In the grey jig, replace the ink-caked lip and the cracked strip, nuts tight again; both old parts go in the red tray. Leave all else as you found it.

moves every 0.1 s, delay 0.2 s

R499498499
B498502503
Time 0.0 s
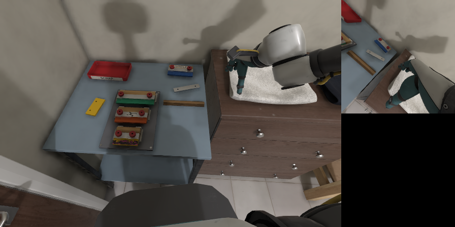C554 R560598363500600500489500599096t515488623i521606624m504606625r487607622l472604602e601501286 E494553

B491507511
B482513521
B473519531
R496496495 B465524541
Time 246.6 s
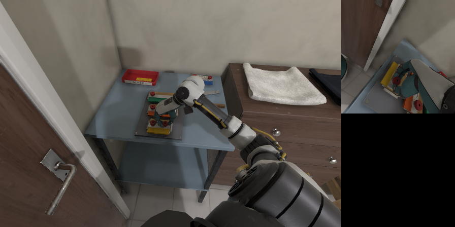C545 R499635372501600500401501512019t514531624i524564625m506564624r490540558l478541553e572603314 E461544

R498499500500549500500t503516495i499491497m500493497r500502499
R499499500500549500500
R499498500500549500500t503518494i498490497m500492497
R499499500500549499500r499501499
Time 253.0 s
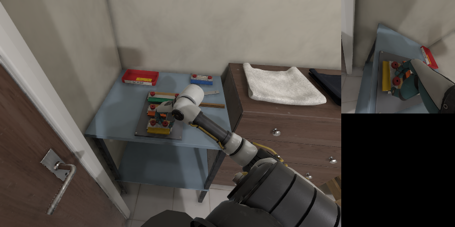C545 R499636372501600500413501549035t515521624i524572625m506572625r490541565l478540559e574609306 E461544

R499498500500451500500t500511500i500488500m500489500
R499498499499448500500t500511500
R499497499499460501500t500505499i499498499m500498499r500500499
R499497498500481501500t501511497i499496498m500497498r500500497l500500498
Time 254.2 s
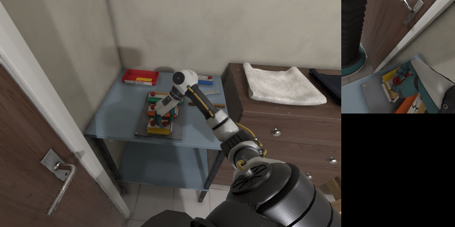C545 R499635372500600500410500456018t516531624i523564625m506564624r491541560l479540554e559605320 E461544

R500498498500550501500r500501498l500501498
R499498499500547501500
R498498499500548500500
R498498499500548500500t503518494r499501499l500501499
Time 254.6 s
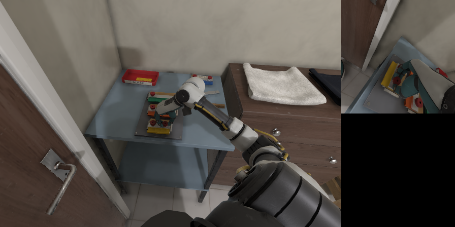C545 R499635372500600500402500519018t514531624i524563625m506564624r490541558l478541552e574603313 E461544

R499499500501548500500
R499499500501549499500
R499499500500550499500t504518494r500501499
R499499500499550499500
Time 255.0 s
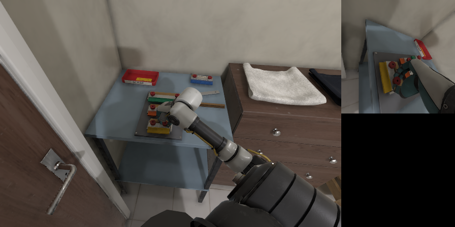C545 R499635373499600500438499579018t514531624i524563625m506564624r490542557l478542551e570614303 E461544

R499499500499550499500
R499499499500553499500
R499500499500554499500
R499499499499554499500
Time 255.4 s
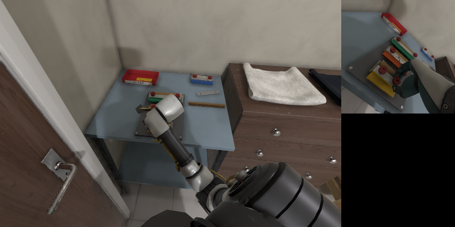C545 R499635373499600500508500600018t514531624i524563625m506564624r490543556l478542551e539628292 E461544

R499498499499549499500t503514496i499494498m500494498
R499498499499533499500t501505499i500498500m500498500
R499498499499512499500t500499500i500501500m500501500
R500498499499481500500t500497500i500503500m500503500
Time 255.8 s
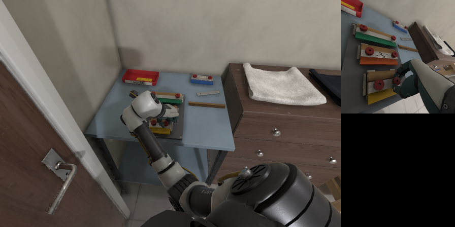C545 R500635373499600501573500569018t514530624i524563625m506564624r490543556l478542551e517625293 E461544

R500499499500457500500t501496500i500505500m500505500
R500499498500446500500t501494500i500507500m500507500r500500503l500498504
R500498498500444500500t500494500m500504500r500499504l500499503
R499498499500445500500t500497500r500498507l501498505
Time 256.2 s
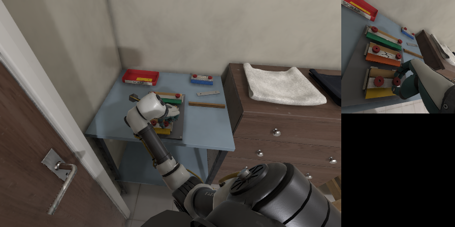C545 R500636373500600500545500589027t515526624i524567625m506568625r490543556l478542551e521627291 E461544

R499499499500448500500i499501500r500499504l500500503
R499499498500450500500r500501503l500500503
R498498497500450501500m500501500r500500502l500500502
R498498497499450501500r500500502
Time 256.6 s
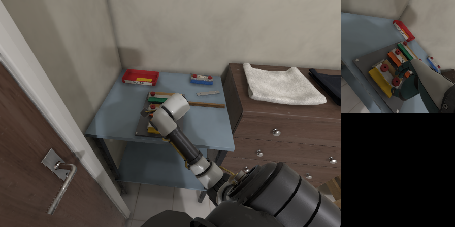C545 R499636373501600500468500595035t515522624i524571625m506571625r490541563l478540556e547626294 E461544

R499499498499451501500l501500501
R499499499499451501500r500499501l501500501
R499498500499452501500r500499501
R499498500499453500500t500502500i500499500m500499500r500499501l500499501
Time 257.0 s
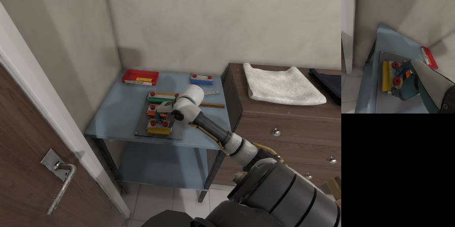C545 R499636372501600501413500549035t515522624i523571625m506572625r490541565l478540558e574609306 E461544

R499498500500451500500t500512500i500489500m500489500
R499498499499448501500
R499497499499459501500t500502500i501500500m500500501
R499497499500481501500t501506498i499498499m500499499r500500499l501500499
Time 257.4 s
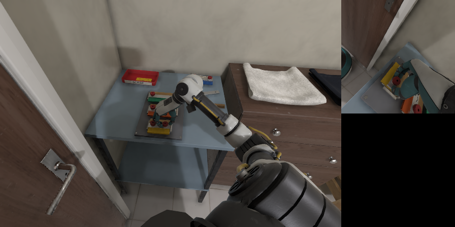C545 R499636372501600501402501480023t515528624i524565625m506566625r490540566l478539559e569604316 E461544

R500498498t501515495i499495498m500496497r500500497l501500497
R500498498t501519494i499492498m499492497
Rt501516495r500500497l501500497
R499498499500501499500t501517495i499490497m500492497r500500497
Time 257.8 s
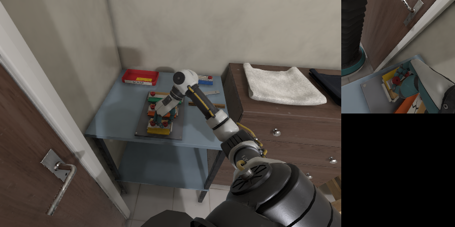C545 R499636372499600500411499454019t516531624i524565625m506564624r490540564l479539557e559605320 E461544

R499498499500516499500l500500498
R500498499500537499500i498490497r500500497l500500498
R501499499500548500500t501518494m500493498l500500498
R500498498501549501500t502518494r500501497l500501498
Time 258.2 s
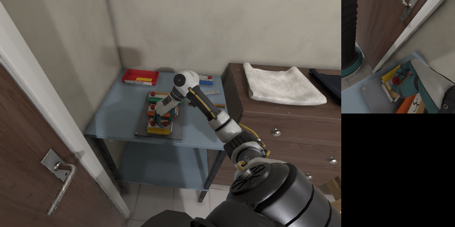C545 R499636372501600500405501470018t515531624i524564625m506563624r490540561l479539555e561605319 E461544

R499498498501548501500
R498498499500548500500
R498499499500548500500t504518494m499492497r500501499l500501499
R498499500500549500500
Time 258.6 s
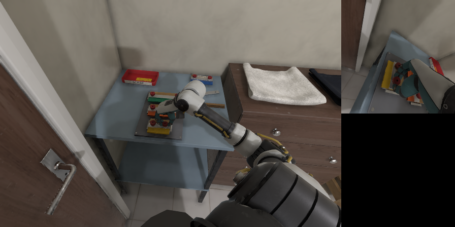C545 R499636372500600500409500541018t514531624i524564625m507564625r490540558l479540552e576604310 E461544

R499499500500550500500
R499499500500549499500m500493497r499501499l500501499
R499499499500550499500
R499499499499551499500
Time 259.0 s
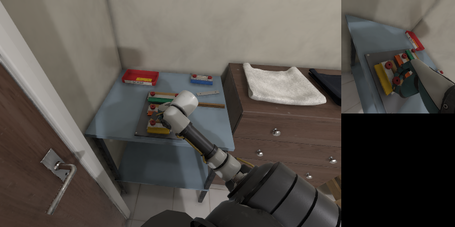C545 R499635373499600500458499591018t515531624i524564625m506563624r490541557l478541552e561620298 E461544

R499499500499553499500
R499499500499555498500
R499499499499554498500
R499499499500546499500t502511497i499495499m500496499r500501500
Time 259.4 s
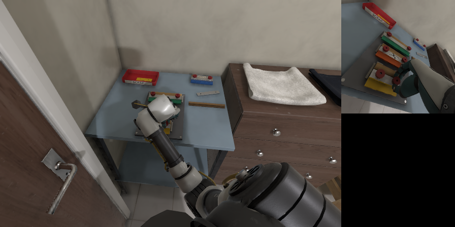C545 R500635373499600500533500594018t515531624i524564625m506563624r490542556l478542551e530628290 E461544

R499499499500527499500t500502500i500499500m500499500r500501500
R499499499499502499500t501499500i500502500m500502500r500499500
R500499499499473500500t501497500i500504500m500504500r500499500
R500498499499452500500t502494500i500507500m500507500r500499501l500499501
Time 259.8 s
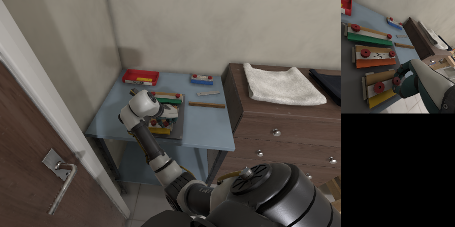C545 R500636373500600501576499565020t514529624i524564625m506564625r490542556l478542551e515624294 E461544

R500498498500444500500t501494499m500507500r500499502
R499499498500445500500t500495500m500504500r500499506l501498505
R499499499500447500500t500498500l501499503
R499499499500449500500i500501500l501499506
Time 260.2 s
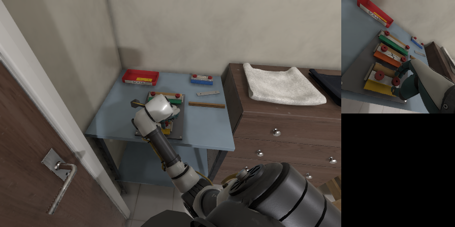C545 R500636373500600500518500598033t515523624i524570625m506571625r490541558l478541552e528628290 E461544

R498499498499450500500t500501500r500500502
R498499497499451500500r500500502l500499504
R499498498499451500500r500500502
R499499498499451501500r500500502
